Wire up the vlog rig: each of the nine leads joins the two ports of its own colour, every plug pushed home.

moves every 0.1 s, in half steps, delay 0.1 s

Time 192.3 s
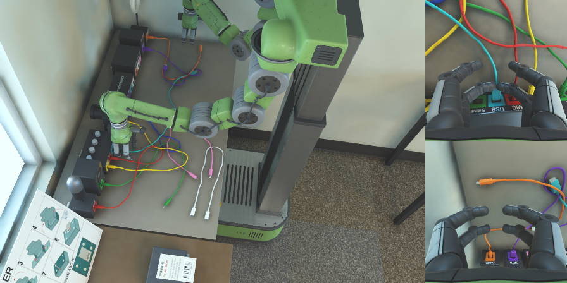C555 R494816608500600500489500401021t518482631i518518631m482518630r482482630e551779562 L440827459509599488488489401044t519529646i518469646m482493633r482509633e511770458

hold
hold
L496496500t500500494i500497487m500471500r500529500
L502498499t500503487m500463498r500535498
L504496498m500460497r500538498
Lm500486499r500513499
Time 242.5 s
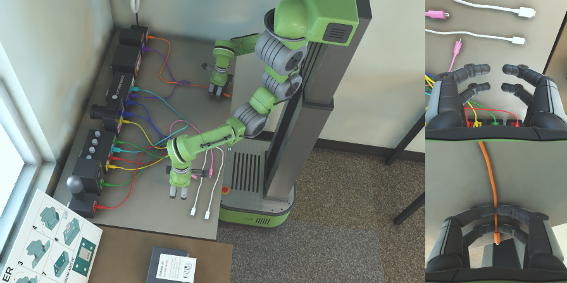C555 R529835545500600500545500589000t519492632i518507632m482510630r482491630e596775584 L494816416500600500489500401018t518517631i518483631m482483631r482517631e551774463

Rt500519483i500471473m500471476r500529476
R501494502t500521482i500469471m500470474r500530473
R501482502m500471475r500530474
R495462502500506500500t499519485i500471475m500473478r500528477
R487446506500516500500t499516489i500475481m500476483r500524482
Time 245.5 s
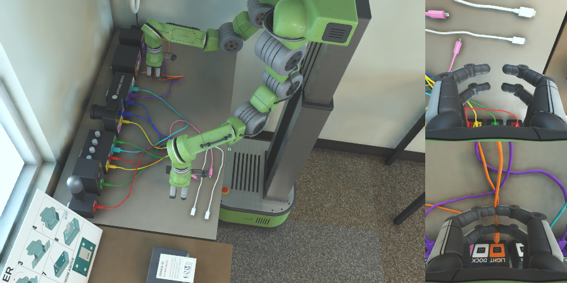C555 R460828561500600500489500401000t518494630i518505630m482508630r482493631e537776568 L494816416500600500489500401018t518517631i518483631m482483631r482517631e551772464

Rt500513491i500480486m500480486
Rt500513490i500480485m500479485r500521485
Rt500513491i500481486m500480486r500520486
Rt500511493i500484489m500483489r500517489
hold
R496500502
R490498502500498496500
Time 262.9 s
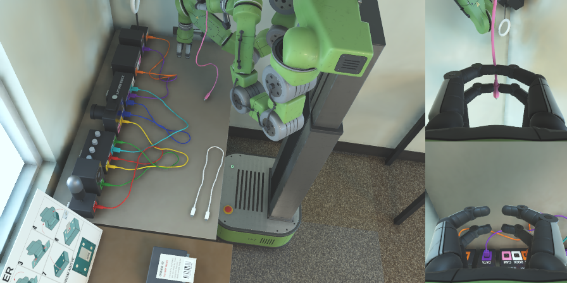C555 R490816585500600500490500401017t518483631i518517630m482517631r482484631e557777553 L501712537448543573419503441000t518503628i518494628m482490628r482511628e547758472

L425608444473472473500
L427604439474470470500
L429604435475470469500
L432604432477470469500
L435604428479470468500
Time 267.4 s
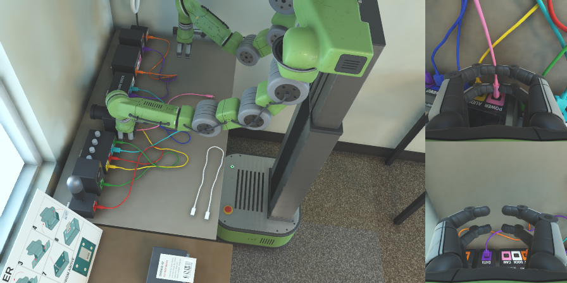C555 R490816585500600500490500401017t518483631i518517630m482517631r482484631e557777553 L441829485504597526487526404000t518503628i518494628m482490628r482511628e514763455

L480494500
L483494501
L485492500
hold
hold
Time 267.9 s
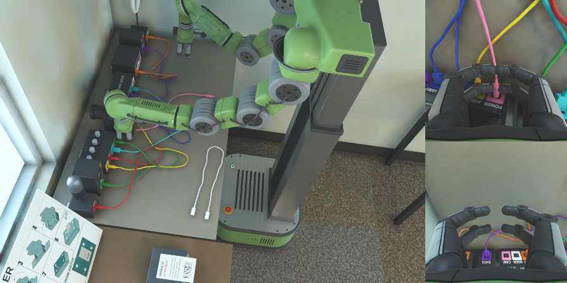C555 R491816584500600500490500401017t518483631i518517630m482517631r482484631e557777553 L440829485504596526487526404000t518503628i518494628m482490628r482511628e512762455

R497500488 L493492499i500528477r500471478
R498500475 L499492498t500489491i500521485m500522485r500478485
R496500458 L502492499t500503498i500504496m500506496r500493496
R497498444500502500500 L502490499t500513503i500491502m500494502r500505502
R499498450 L506484499t500513503i500488503m500492502r500506502
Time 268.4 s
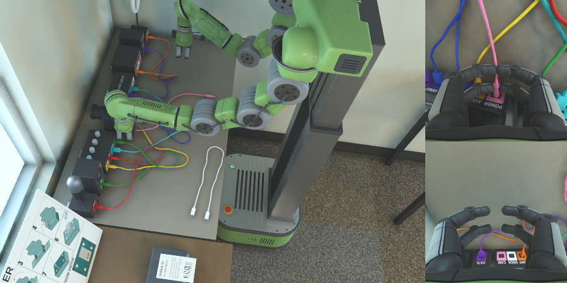C555 R489816577500600500489500401017t518483631i518517630m482517631r482484631e558777551 L440829485503597526487526404000t519508629i518493628m482489629r482513629e514763455

R502498466 L510474498t500512502i500487503m500492502r500506502
R503498483 L513460490t500505500i500493501m500495501r500504501
L514448476497500499500t500500499i500498500m500499500r500501500
L526450447496500500500t500498500i500501500
L544460417494498501500
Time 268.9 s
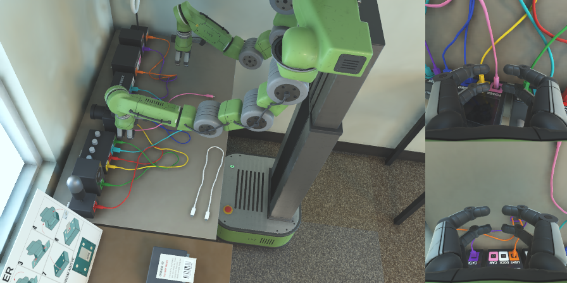C555 R489816572500600500489500401017t518483631i518517630m482517631r482484631e559778549 L443819480503597524487525404019t519518630i518482630m482482631r482518631e518764453

L558476395491498500500
L563488386489500500500
L566498383488500499500
L568502382488500499500
L568502382488500499500
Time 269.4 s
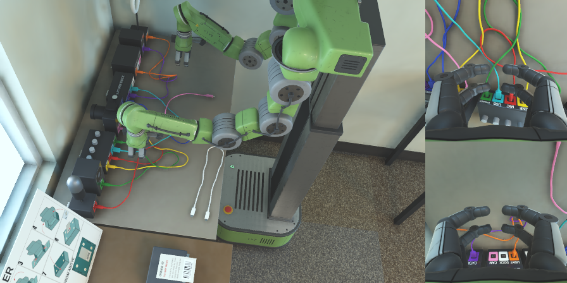C555 R489816572500600500489500401017t518483631i518517630m482517631r482484631e559778549 L457815455501598518488518402018t519517631i518483631m482483631r482518631e530768446

L568502382488500499500
L568500382487498499500
L570500381487498499500
L570500381488500499500
L567502380488500499500
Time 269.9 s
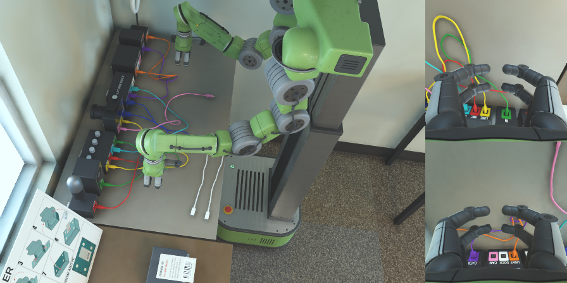C555 R489816572500600500489500401017t518483631i518517630m482517631r482484631e559778549 L475815421500600508489508401018t519517631i518483631m482483631r482518631e547769439

L565502386489500500500
L561502392489498500500
L550500416491498500500
L534500443
L518500472
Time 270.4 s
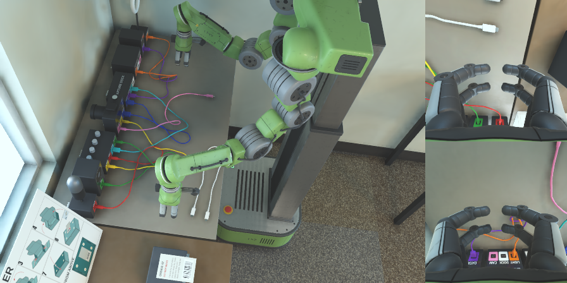C555 R489816572500600500489500401017t518483631i518517630m482517631r482484631e559778549 L487816399499600501490501401018t519517631i518483631m482483631r482518631e552769437

hold
hold
hold
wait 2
R501498497
hold
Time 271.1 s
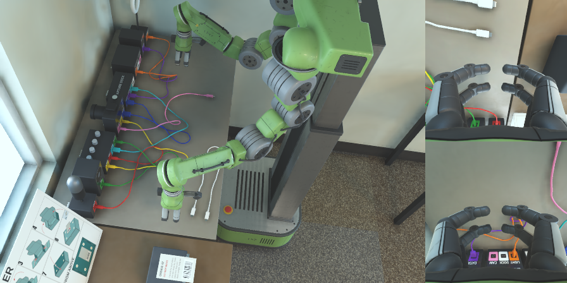C555 R489816572500600500489500401017t518483631i518517630m482517631r482484631e559778549 L488816396500600500490500401018t519517631i518483631m482483631r482518631e552769436

hold
hold
B499496500
B497486499
B494470499
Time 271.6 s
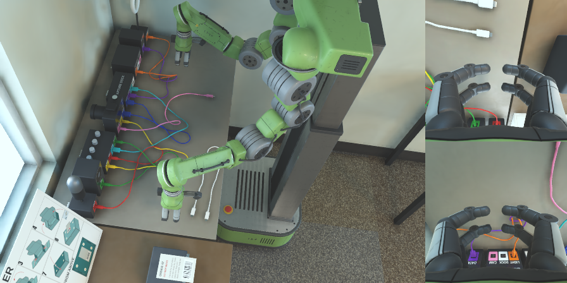C555 R489816572500600500489500401017t518483631i518517630m482517631r482484631e559778550 L488816397500600501490501401018t519517631i518483631m482483631r482518631e552769437

B491456498
B488446498
B487443497
B488446498
B491456498
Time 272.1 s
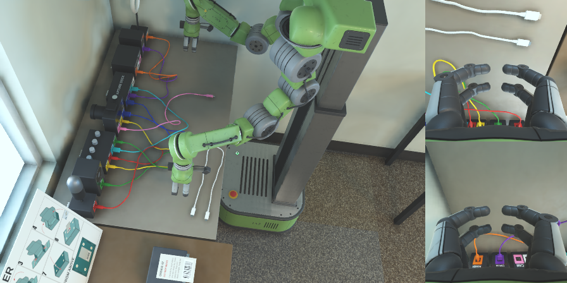C555 R499816601500600500488500401017t518483631i518517630m482517631r482484631e568778577 L497815426500600500489500401018t519517631i518483631m482483631r482518631e561769464

B494470499
B497487499
hold
hold
hold
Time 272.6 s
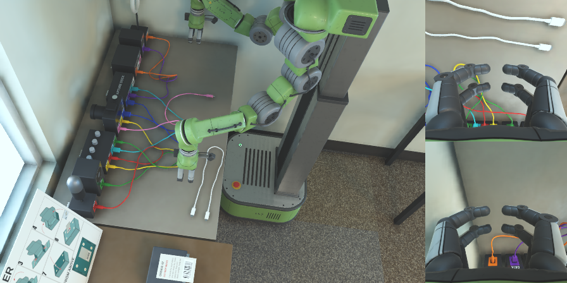C555 R501816607500600500488500401017t518483631i518517630m482517631r482484631e571778584 L499816431500600501489501401018t519517631i518483631m482483631r482518631e563769471

hold
hold
hold
hold
hold
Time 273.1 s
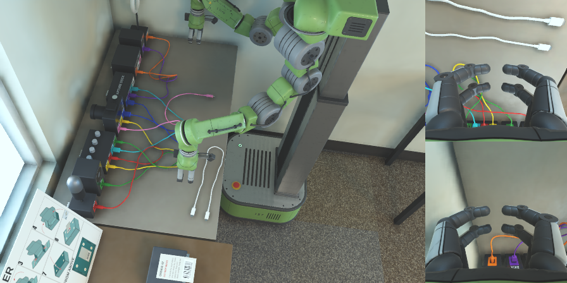C555 R502816608500600500488500401017t518483631i518517630m482517631r482484631e571778584 L499816432500600500488500401018t519517631i518483631m482483631r482518631e563769471

hold
hold
L508498494500488500500t500501500i500499500m500499500
L517498488500474500500
L528498474500452500500
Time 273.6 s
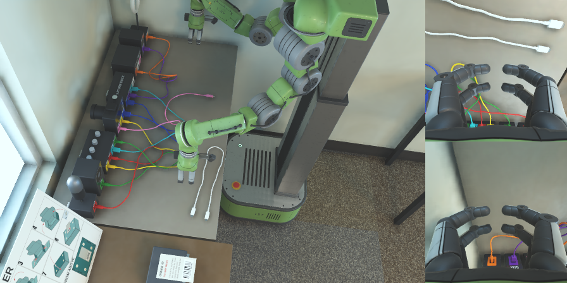C555 R502816607500600500488500401017t518483631i518517630m482517631r482484631e571778584 L500816431500600501497501400019t519518631i518482631m482482631r482518631e563769471

L537500461500432500500
L542498453498418501500
L545500449500412500500
L543500448500412500500
L540502447499412498500
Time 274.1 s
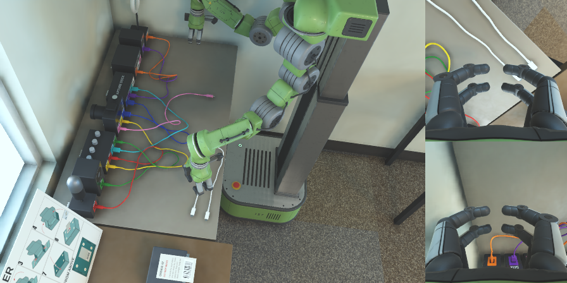C555 R502816607500600500488500401017t518483631i518517630m482517631r482484631e571778584 L510816419499600501562501421020t519518631i518482631m482482631r482518631e566772469

L540512447499412498500
L537524446499416498500
L533538452500432500500
L529544461500450500500
L518536477498472501500
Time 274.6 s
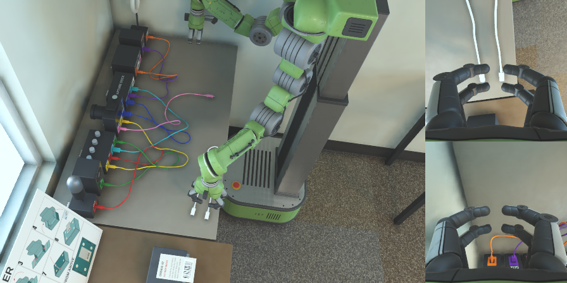C555 R502816607500600500488500401017t518483631i518517630m482517631r482484631e571778584 L519823406500600501597500475020t519518631i518482631m482482631r482518631e566776465

L509524490
L504510498
L503502501
hold
hold
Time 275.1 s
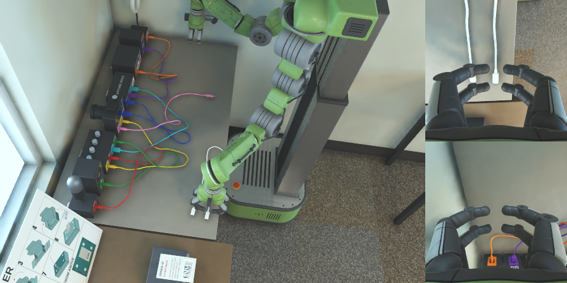C555 R502816607500600500488500401017t518483631i518517630m482517631r482484631e571778584 L520827405500600500598500480020t519518631i518482631m482482631r482518631e566777465

hold
hold
hold
L502500504
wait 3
L502504505t500498499i500502499m500502499r500498499
L505510511t500496498i500506497m500506497r500494497
